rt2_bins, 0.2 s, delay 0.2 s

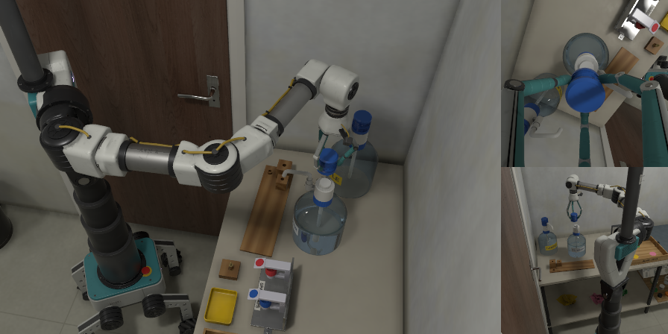R 696 -292 377, 0 1 -100, -87 50 0, 50, tips 0 -30 199, 27 16 199, -28 16 199. Base. Camera 191 -1153 1531, 19 61 -77, 95 -31 -1

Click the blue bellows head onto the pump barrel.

0 128 128 128 128 128 128 204 128 128 128 128 128 128 128 128 128 128 128 128
